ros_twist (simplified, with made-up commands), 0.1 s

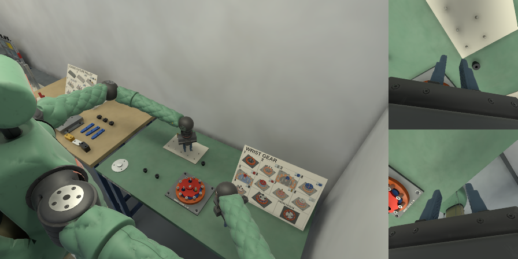R 529 -398 183, 0 0 -100, -33 -94 0, 48. L 738 74 121, 0 0 -100, 84 -54 0, 26. Base. Camera 122 -678 1159, 50 55 -67, 73 -69 -3

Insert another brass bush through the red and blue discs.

right_twist: {linear: {x: 0.000, y: 0.000, z: 0.000}, angular: {x: 0.00, y: 0.00, z: 0.00}}
right_gripper: {position: 0.048}
left_twist: {linear: {x: 0.132, y: 0.205, z: 0.005}, angular: {x: 0.00, y: 0.01, z: -0.23}}
left_gripper: {position: 0.026}
cmd_vel: {linear: {x: 0.000, y: 0.000}, angular: {z: 0.00}}
